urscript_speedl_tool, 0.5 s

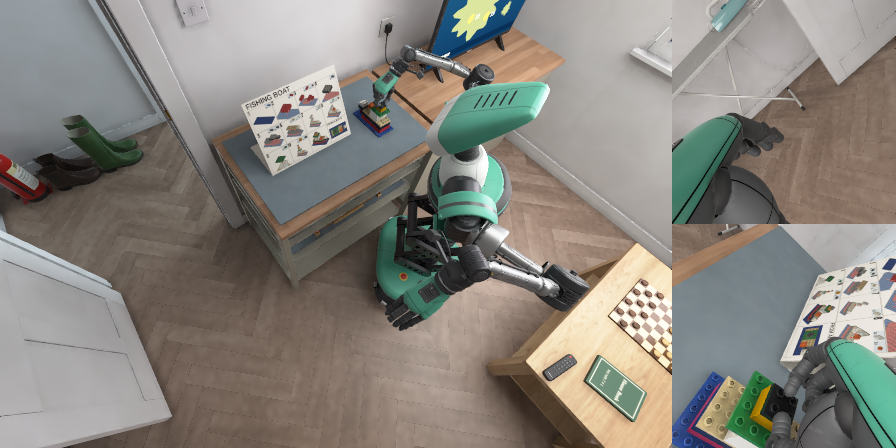R 241 925 1085, -3 100 0, -78 -3 -63, 7, tips 17 32 106, 18 63 107, 6 45 63, -10 42 56, -22 41 51. L 223 789 182, 0 100 -1, 86 0 51, 96, tips 15 12 123, 21 -106 124, 4 -106 125, -13 -107 122, -28 -104 102. Base. Camera 1054, 4 88 46, 100 -4 0

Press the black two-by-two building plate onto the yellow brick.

speedl(in_tool([0.000, 0.000, 0.000, 0.00, 0.00, 0.00]), a=5) # right
rq_move(207) # right
set_thumb([-0.002, -0.033, 0.007]) # right
set_index([-0.004, 0.034, 0.006]) # right
set_middle([0.000, 0.000, 0.004]) # right
set_ring([0.001, -0.001, 0.004]) # right
set_little([-0.001, -0.002, 0.001]) # right
speedl(in_tool([0.000, 0.000, 0.000, 0.00, 0.00, 0.00]), a=5) # left
rq_move(0) # left
set_thumb([0.000, 0.000, 0.000]) # left
set_index([0.000, 0.000, 0.000]) # left
set_middle([0.000, 0.000, 0.000]) # left
set_ring([0.000, 0.000, 0.000]) # left
set_little([0.000, 0.000, 0.000]) # left
set_base([0.000, 0.000, 0.000])
